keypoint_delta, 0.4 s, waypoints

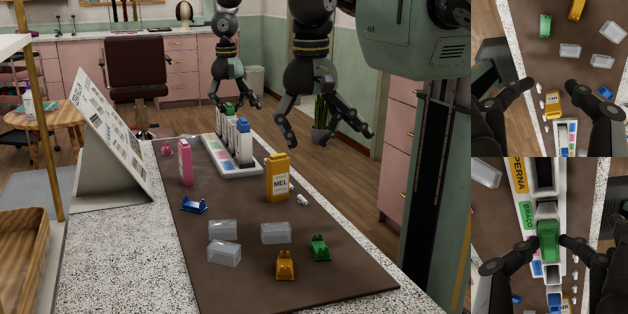R -27 327 1234, 2 100 0, 97 -2 24, 22, tips 0 -21 144, 23 78 145, 0 19 147, -23 84 143. L 124 256 732, 1 100 0, -100 1 -8, 38, tips 0 29 145, 23 -102 130, 0 -27 147, -23 -100 132. Base. Camera 1231, -1 37 93, 100 3 0

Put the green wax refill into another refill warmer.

R498471495481501496518501505t500490501i500517490m500510500r500511492 L501499499504501501495501501t500500500i500500500m500500500r500496496 B500500500
